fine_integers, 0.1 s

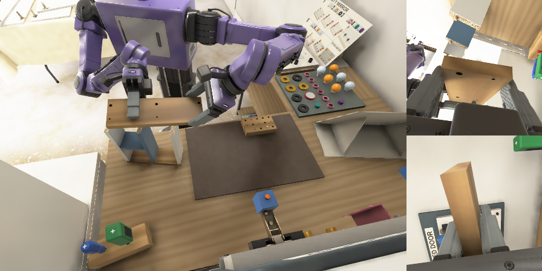R 522 152 407, 92 35 -19, -13 -19 -97, 20. L 453 293 401, 11 -69 -72, 92 35 -19, 79. Base. Camera 794 414 799, -54 -15 -83, -24 97 -2
52203,15165,40691,-16033,9592,-9571,2030,45334,29285,40074,13579,21329,-7646,7939,0,0,0

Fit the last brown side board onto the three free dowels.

52183,15138,40715,-16001,9592,-9561,32,45350,29313,40154,13578,21328,-7650,9400,-1,2,-2
